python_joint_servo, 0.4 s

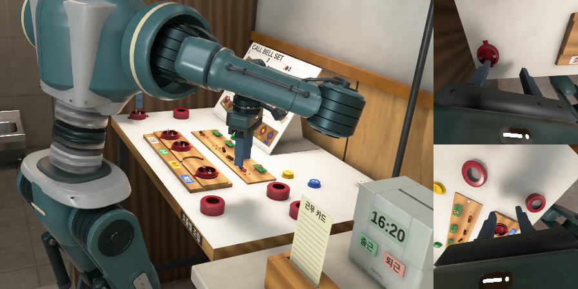R joints 65 65 -80 140 -107 89 -38, 285 -218 112, 0 0 -100, -92 -38 0, 42. L joints 78 72 -95 103 83 -75 -4, 416 378 76, 0 -1 -100, -59 -80 1, 64. Torso joints 463. Base. Camera -546 -920 575, 67 64 -37, 71 -70 7
right.servo_j([1.134, 1.137, -1.405, 2.452, -1.868, 1.560, -0.660])
right.gripper.move(0.042)
left.servo_j([1.366, 1.254, -1.658, 1.801, 1.449, -1.312, -0.072])
left.gripper.move(0.064)
torso.move(0.463)
base.move(0.000, 0.000, 0.000)

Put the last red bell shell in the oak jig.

right.servo_j([1.114, 1.493, -1.336, 2.432, -1.764, 1.450, -0.441])
left.servo_j([1.378, 1.215, -1.713, 1.613, 1.484, -1.252, -0.321])
